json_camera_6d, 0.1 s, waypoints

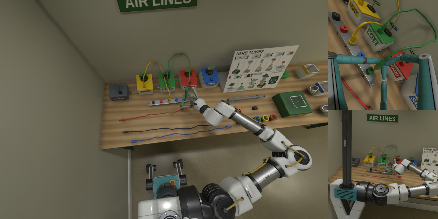R 140 -122 864, -46 -57 68, 79 -62 1, 8, tips 0 -16 166, 6 5 165, -5 5 166. Base. Camera 848, 0 -36 -93
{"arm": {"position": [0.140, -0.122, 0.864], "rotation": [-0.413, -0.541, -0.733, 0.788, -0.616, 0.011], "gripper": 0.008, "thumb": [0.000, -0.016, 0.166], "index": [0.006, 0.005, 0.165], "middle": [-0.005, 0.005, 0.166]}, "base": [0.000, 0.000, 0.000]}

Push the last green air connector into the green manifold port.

{"arm": {"position": [0.138, -0.119, 0.877], "rotation": [-0.415, -0.541, -0.732, 0.788, -0.616, 0.009], "gripper": 0.000, "thumb": [0.000, -0.010, 0.163], "index": [0.003, 0.002, 0.163], "middle": [-0.001, 0.000, 0.163]}, "base": [0.000, 0.000, 0.000]}
